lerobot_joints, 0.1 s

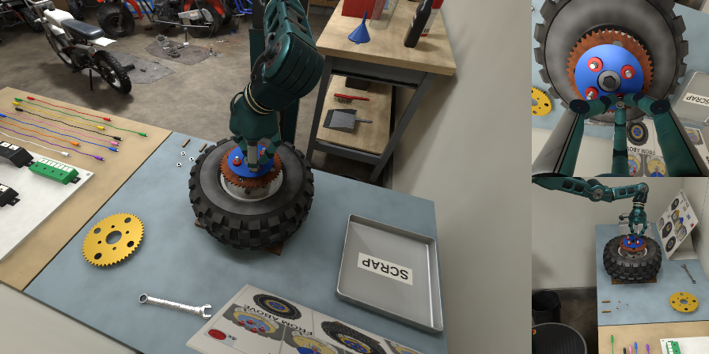R joints -15 55 31 -33 -111 -57, 593 77 223, 0 0 -100, 40 92 0, 13, tips 0 -14 153, 12 7 153, -13 8 153. Torso joints 835. Base. Camera 953 174 615, -63 -13 -77, -22 98 1
{"j1.pos": -14.7, "j2.pos": 55.5, "j3.pos": 31.0, "j4.pos": -32.5, "j5.pos": -110.8, "j6.pos": -56.7, "grip.pos": 9, "thumb_x.pos": 0.0, "thumb_y.pos": -14.2, "thumb_z.pos": 153.4, "index_x.pos": 12.5, "index_y.pos": 7.2, "index_z.pos": 153.0, "middle_x.pos": -13.3, "middle_y.pos": 7.7, "middle_z.pos": 153.1, "t1.pos": 834.9, "forward.pos": 0.0, "left.pos": 0.0, "turn_left.pos": 0.0}

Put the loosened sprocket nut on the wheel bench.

{"j1.pos": -14.8, "j2.pos": 55.3, "j3.pos": 31.2, "j4.pos": -32.9, "j5.pos": -110.2, "j6.pos": -57.7, "grip.pos": 0, "thumb_x.pos": 0.0, "thumb_y.pos": -11.7, "thumb_z.pos": 151.9, "index_x.pos": 9.0, "index_y.pos": 5.2, "index_z.pos": 151.5, "middle_x.pos": -8.3, "middle_y.pos": 4.7, "middle_z.pos": 151.6, "t1.pos": 834.8, "forward.pos": 0.0, "left.pos": 0.0, "turn_left.pos": 0.0}
